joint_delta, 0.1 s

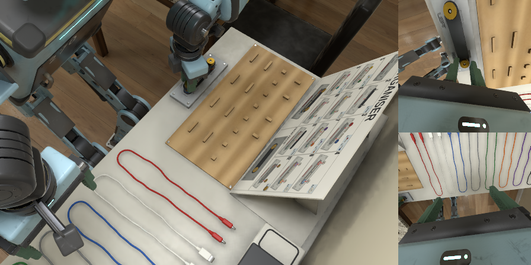R joints 147 64 -82 109 -68 114 -130, 425 -345 271, 0 1 -100, 0 -100 -1, 110. L joints 129 31 -99 129 91 -81 156, 362 91 43, -1 0 -100, 85 -53 0, 26. Torso joints 338. Base. Camera 660 -363 813, -23 40 -89, 84 53 2

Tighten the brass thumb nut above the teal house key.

L499500501500499499526487
